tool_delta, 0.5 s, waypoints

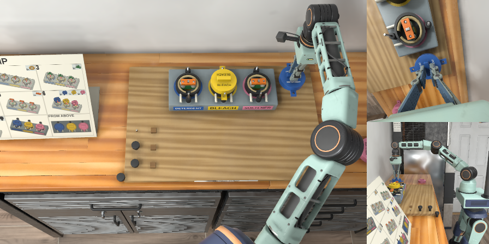R 371 1125 692, 0 100 0, -1 0 100, 13. Base. Camera 1239, 1 91 42, 100 -1 0

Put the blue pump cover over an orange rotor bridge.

R599495446500500500495 B500500500
